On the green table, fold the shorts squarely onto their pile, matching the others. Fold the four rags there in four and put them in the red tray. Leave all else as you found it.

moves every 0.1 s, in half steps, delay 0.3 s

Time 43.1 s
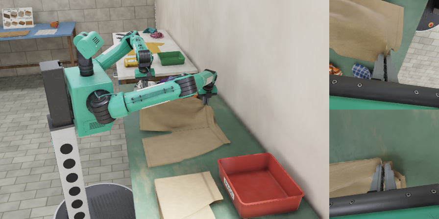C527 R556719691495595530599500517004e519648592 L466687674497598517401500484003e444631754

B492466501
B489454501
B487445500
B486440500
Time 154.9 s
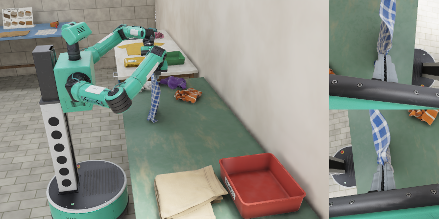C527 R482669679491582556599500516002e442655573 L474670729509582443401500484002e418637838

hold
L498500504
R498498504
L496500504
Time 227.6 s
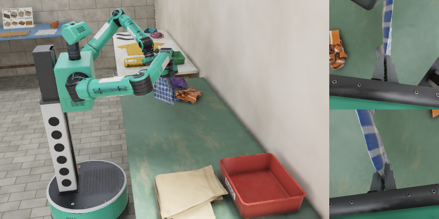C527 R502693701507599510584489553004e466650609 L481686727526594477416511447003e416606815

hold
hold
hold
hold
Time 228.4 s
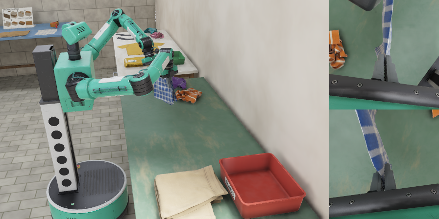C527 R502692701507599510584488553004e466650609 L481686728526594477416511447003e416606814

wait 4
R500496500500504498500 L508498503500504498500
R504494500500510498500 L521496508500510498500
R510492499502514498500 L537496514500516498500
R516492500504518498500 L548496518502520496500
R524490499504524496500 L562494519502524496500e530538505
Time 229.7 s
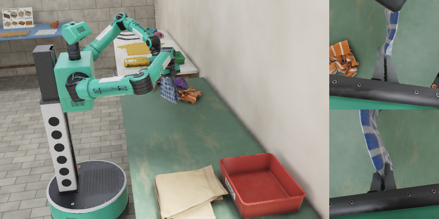C527 R508690701511599511592486535004e466649610 L496684732524593474407514465003e423615817

R553490508503520494500 L577492515501520494500
R561490509503512492500 L577492515503510490500e534526470
R569492510501504488500 L575492513503504488500e530518465
R569492510501500490500 L565492512501500490500e526518469
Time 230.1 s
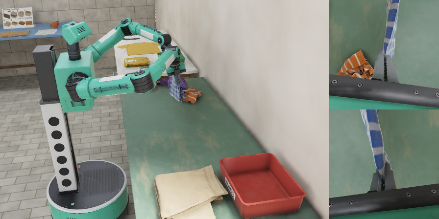C527 R518689702516598511597482517004e467647614 L512683736522593470403517483003e430625815

R563492511501500490500 L555494510501500492500e525520473
R547496510 L541496509501500494500
R534496506501500494500 L528496505501500494500
hold
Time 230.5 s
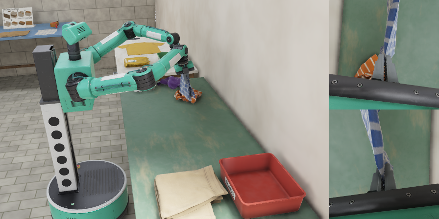C527 R533688704522597512596476515004e469648621 L527682738527592471404523485003e435628809

R504496500 L500496500
hold
hold
hold
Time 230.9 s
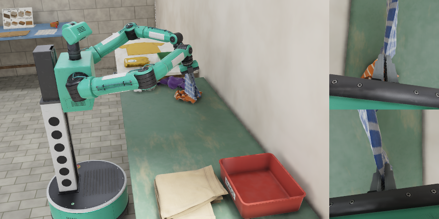C527 R538687705524596512595474515004e470648623 L531682739529591471405526485003e437629808

hold
hold
hold
B500498500
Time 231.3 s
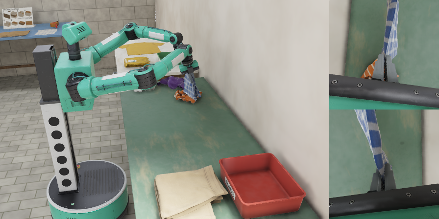C527 R538687705524596512595474515004e470648623 L531682739529591471405526485003e437629808

B501493500
B501487500
B502481500
B503475500
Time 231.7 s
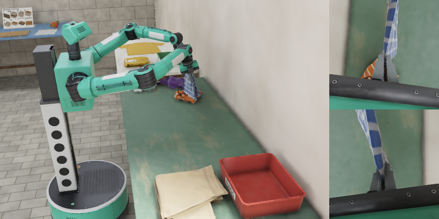C527 R538687704524596512595474516004e470648622 L531682738529591471405526485003e437629807

B503469500
B503464500
B504460500
B505455500
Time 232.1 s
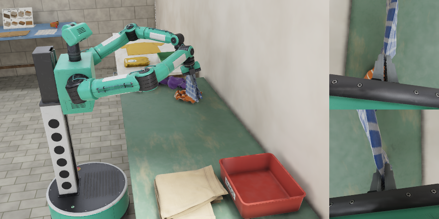C527 R541687695524596512595474516004e473648613 L534682728529591471405526485003e440629797

R498498498 B506451500
B506446500
B506442499
B506438499
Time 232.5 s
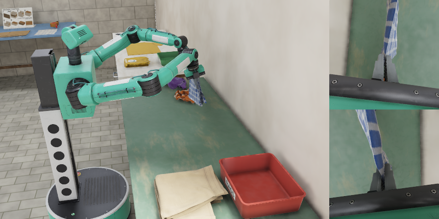C527 R546687677524596512595474516004e478648595 L539682710529591471405526485003e445629779

B507435500
B507433500
B507429500
B508427500
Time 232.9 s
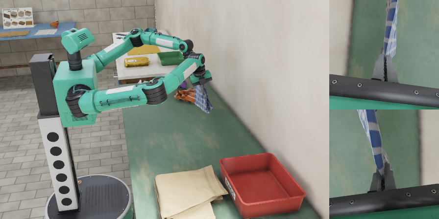C527 R554687648524596512595474515004e485648570 L547682682529591471405526485003e452629754

B508425500
B508424499
B508425499
B508424500
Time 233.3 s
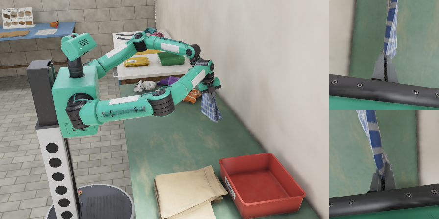C527 R561687622524596512595474515004e493648540 L554682656529591471405526485003e460629725

B508423500
B508424500
B508425500
B507426500
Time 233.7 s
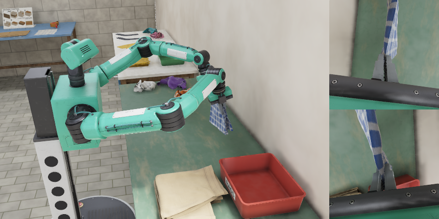C527 R570687591524596512595474515004e502648509 L563682625529591471405526485003e469629694

B507428500
B507431500
B507433499
B507435499
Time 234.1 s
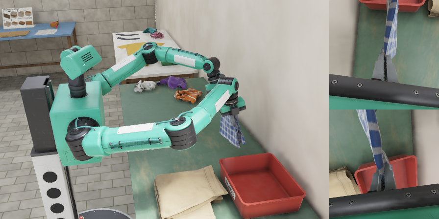C527 R578687560524596512595474515004e510648479 L571682594529591471405526485003e477629663

B507440500
B506444500
L497498506500500500500 B505447500
B505452500
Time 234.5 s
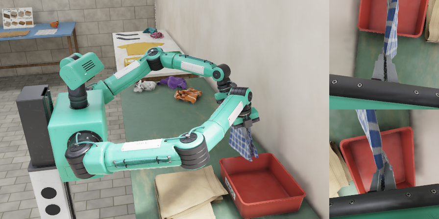C527 R586687533524596513595474515004e518648453 L579682567529591471405526485003e485629637

B505457500
B504462500
B503467500
B503472500
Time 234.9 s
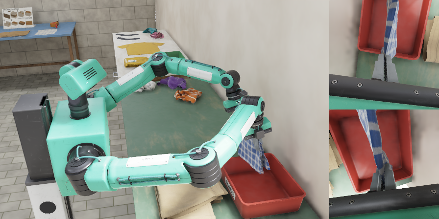C527 R591687513524596513595474515004e523648433 L584682547529591472405526485003e490629617

B503478500
B502484500
B501489500
hold
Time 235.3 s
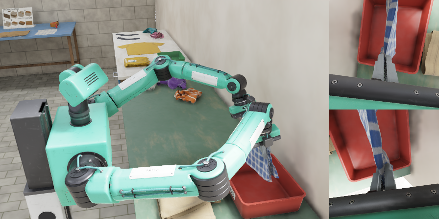C527 R595687502524596513595474515004e527648421 L588682536529591472405526485003e494629605

hold
hold
hold
hold
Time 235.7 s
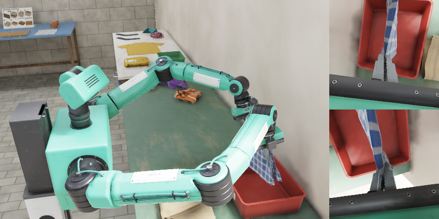C527 R595687499524596512595474515004e527648418 L588682533529591471405526485003e494629602

hold
hold
hold
hold
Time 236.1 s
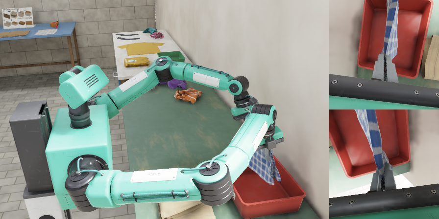C527 R595687499524596512595474515004e527648418 L588682533529591471405526485003e494629602

hold
hold
hold
hold
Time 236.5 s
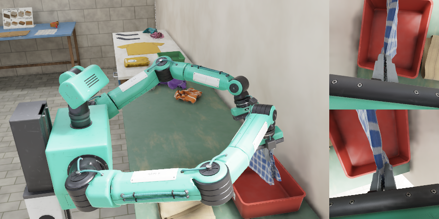C527 R595687499524596512595474515004e527648418 L588682533529591471405526485003e494629602

hold
hold
hold
hold
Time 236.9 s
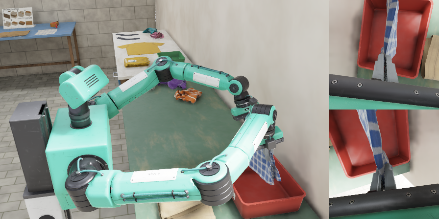C527 R595687499524596512595474515004e527648418 L588682533529591471405526485003e494629602

hold
R504502502 L504502502
R512506503500500498500 L512506503500500498500
R522514505500500496500 L521514507500500496500
R530520505501500494500 L527520507501500494500
R535526508501500492500 L535526508501500492500
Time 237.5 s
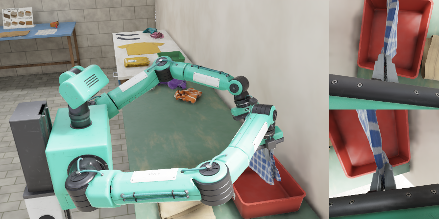C527 R596688500524596512595474515004e528648419 L589682534529591471405526485003e495630602

R539530509501502492500 L539530511503500490500
R539532511503502492500 L539534511503502492500e521530478
R539534511503500490500 L539534511501502492500
R539536511501500490500 L541536511501500490500
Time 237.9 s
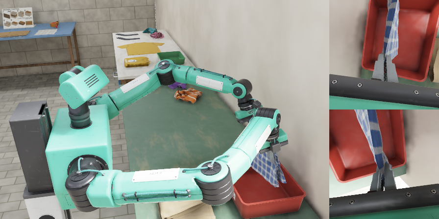C527 R603693501528595513594470515004e529652423 L596688535533590472406530485003e498635600

R541536511501500490500 L541536513501500490500
R543538511501500490500 L541538513503500490500
R539540511501500490500 L541540513503500492500
R531542508501500490500 L533542510501498492500e517538478
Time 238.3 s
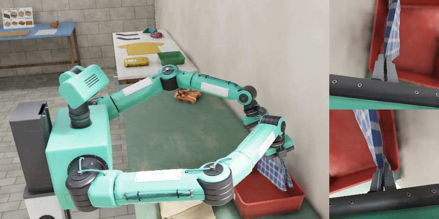C527 R612701504533593514593465514004e531656428 L605696537538588473407535486003e502641597

R521544507501500492500 L521546507501500492500e512532485
R508550503501500494500 L507550505501500494500
R496552502 L496552502500500496500
R480538498502500500500 L478542497
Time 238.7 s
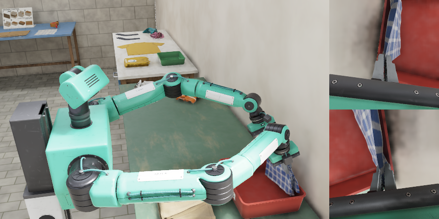C527 R620710505539591515590460514004e532662433 L613705539543586473410540486003e505648594

R466522494 L460530495500500502500
R457512493500500504500 L448520494500500504500
R455514493499500506500 L445522492499500506500e492490517
R457522493499500508500 L449530492499500508500
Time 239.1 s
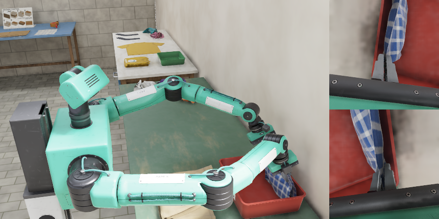C527 R619720506540591515590458514004e532666429 L612715539544586474410542486003e504650597

R459528493499500510500 L453534492499500510500
R460530495499500510500 L454538495499500512500
R460530495499500510500 L454536495499500512500
R460528493499500512500 L454534495499500512500
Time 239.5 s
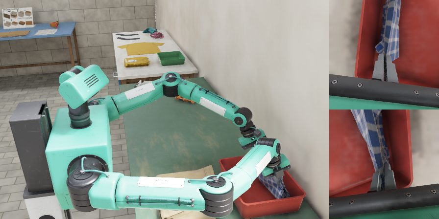C527 R609725504535593514592463514004e531667424 L600722537540588473408537486003e502648602

R460526493498500516500 L454534495498502514500
R460526493496500516500 L452534494498502516500e502512502
R459526493496502516500 L452534494498500516500e502512502
R460522493498502514500 L456528495498500514500e504514500
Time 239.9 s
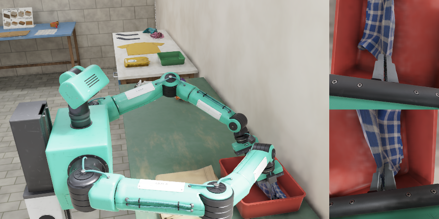C527 R602730503528595514594470515004e531670422 L592728536533590472406530485003e501651605

R464518494499500512500 L462522496499500512500
R475512493499500508500 L470514497499500508500
R483506494499500506500 L478508499499500506500
R490500497 L486504500
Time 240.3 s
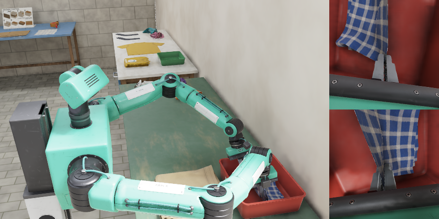C527 R593736502517598511597482515004e530672420 L582736535522593470403519485003e501652606

hold
L498498502502500500500
hold
R498496498500502500510 L500498502502500500510
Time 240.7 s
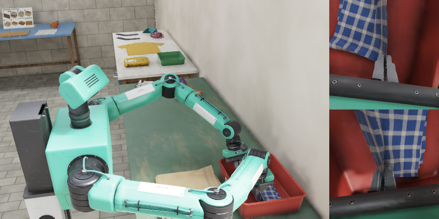C527 R591738502514598511598484515004e530672419 L580737534520593469402516485003e500653607

R496498498500502500506 L498498502500500500507
R494498499500500500508 L496498500500500500505
R490500499 L494496499
R486500498 L492496499
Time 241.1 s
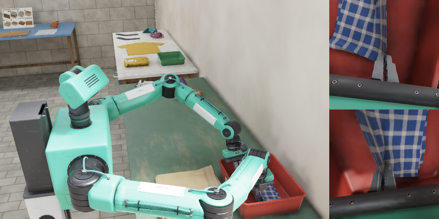C527 R591737501514598511598485515014e530672419 L580737535520593470402516485013e500653607

R478498497 L490496499
R472498497 L486498496
R468496496 L482498498
R468494494 L480496498
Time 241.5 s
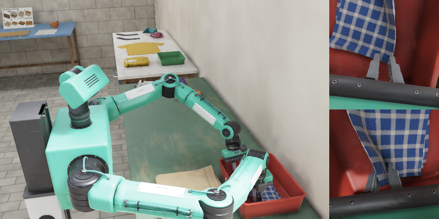C527 R589738501514598511598485515018e530672418 L579737534519593470402516485018e500652607

R468490496 L480492498
R470486495 L482488498
R474478497e499486490 L486480498
R480472498e497482494 L488472499
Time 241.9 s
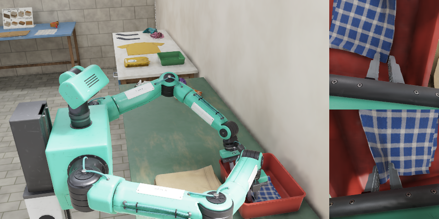C527 R583737500514598511598484515018e529671413 L575737534520593470402516485018e499650609

R488468499 L492468499
R496466500 L494466499e496486498
R500452502 L498452502e494478499
R500440500500500500504 L500438504500500500504e492474501
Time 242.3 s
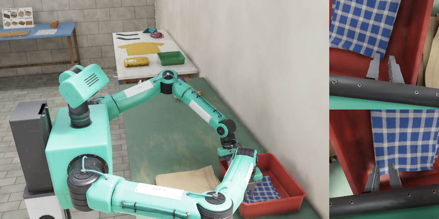C527 R578733499514598511598484515018e528668411 L573733534520593470402516485018e497647610

R498422502500500498500 L499424506502500500500e492472499
R496412502500500498505 L499414508506500503503e491468495
R494408503500500496500 L501412512507500505500e493466489
R490410503 L504414515507498507500e496468485
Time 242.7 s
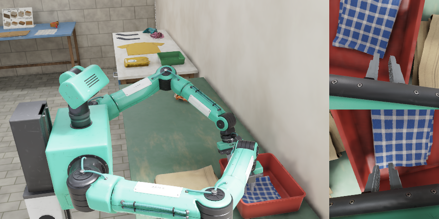C527 R579722499514598511598484515022e527662411 L573722534520593470402516485022e495641611

R485408504500500496500 L508414519507498507500e496470483
R483412506500500496504 L508418521507500507504e496472481
R481418506500500496500 L507426523507500507500e498476480
R481430506 L508438521505498505500
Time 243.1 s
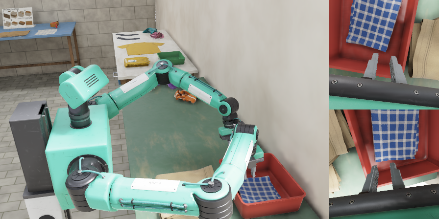C527 R577704500516598511597482515024e526653410 L574704537516595475402513485025e493633609

R485448504500500498500 L506454517506498503500
R490464503 L505468511504500502500
R492482501 L502484504
L498494502
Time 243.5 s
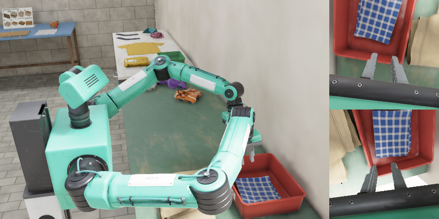C527 R574688501519598512597480515028e525646411 L576690541512597480402509485029e492628606

hold
hold
hold
R498498500
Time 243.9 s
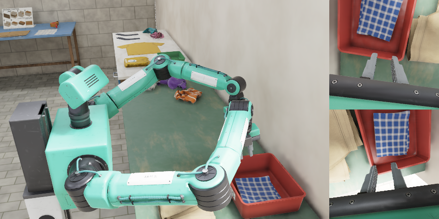C527 R573685501519597512597479515028e524645411 L577687542511597481401509485029e492628606

B500501500
B500505500
B500510500
B500515500
B499521500
B499526500
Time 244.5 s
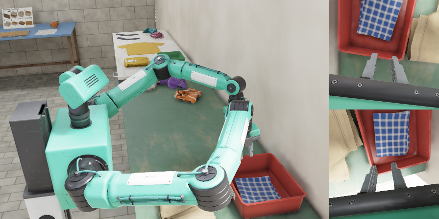C527 R573685502519597512597479515028e524645413 L577687543511597481401509485029e492628607

B499531500
B499536500
B499541500
B499545500
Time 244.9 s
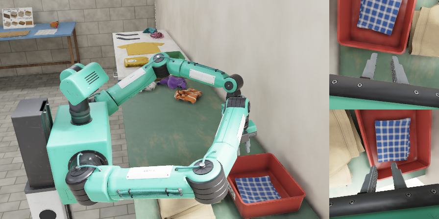C527 R571685511519597512597479515028e522645423 L575687552511597481401509485029e490628618

B499549500
B499554500
B499558500
B499560500
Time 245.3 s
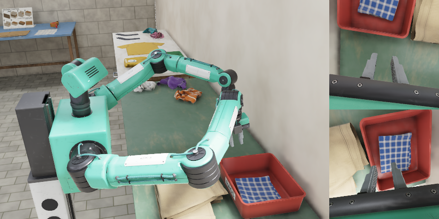C527 R567685529519597512597479515028e519645441 L571687570511597481401509485029e486628636

B498563500
B498567500
B498570500
B498572500
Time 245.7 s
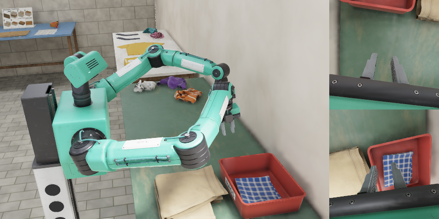C527 R563685553519597512597479515028e514645466 L567687594511597481401509485029e482628661

R498498504 B498573500
B499575500
B499576500
B498578501
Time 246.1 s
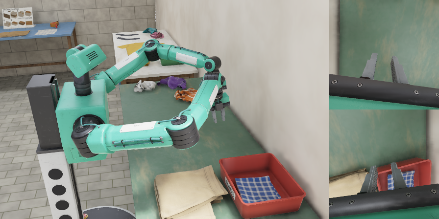C527 R557685582519597512597479515028e508645495 L561687623511597481401509485029e476628690

B498577501
B498577500
B498577500
B498576500
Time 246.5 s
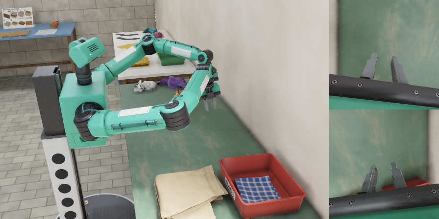C527 R551685614519597512597479515028e502645527 L555687655511597481401509485029e470628722

B498575500
B498574500
B498572500
B499570500
